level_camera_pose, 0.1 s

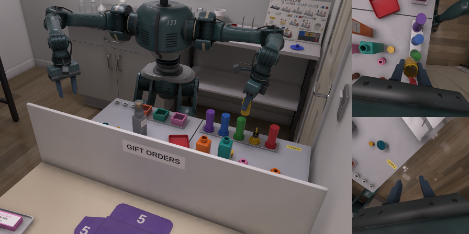R -414 624 1092, 0 100 0, -79 0 -61, 45. L 281 610 1004, -18 98 11, 51 0 86, 31. Base. Camera 795, 1 56 83, 100 -3 0
R397656523500600500421500439045 L570653501482598511551500586031 B500500500

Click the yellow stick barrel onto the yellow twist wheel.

L581659502484598513562500578021
